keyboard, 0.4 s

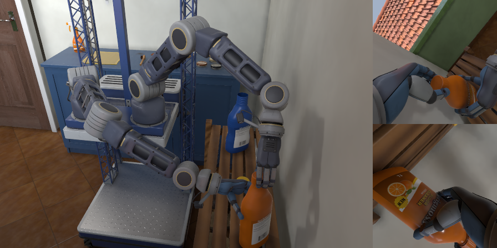R 194 640 585, 59 21 -78, 80 0 60, 81, tips 13 -12 103, 17 88 104, 3 89 106, -11 89 103. L 196 525 581, 0 100 -1, 22 1 98, 30, tips 20 -18 104, 16 -62 105, 2 -59 105, -11 -56 102. Camera 768, 0 52 85, 100 0 0

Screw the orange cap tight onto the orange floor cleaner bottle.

R> x7 L> e5 x15 thumb -2 0 0
